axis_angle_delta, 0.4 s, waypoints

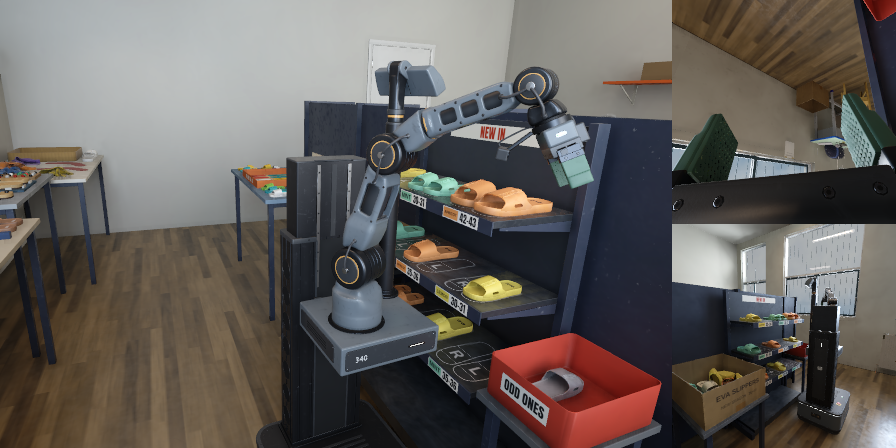R 477 221 1244, 40 25 -88, -72 68 -14, 94. Base. Camera 1015 -543 1375, -86 43 -27, 44 90 3

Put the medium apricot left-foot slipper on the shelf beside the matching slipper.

position: -0.1 0.1 0.0; rotation: -0.31 -0.93 -0.19 0.1
base: -7.6 -0.4 6.9
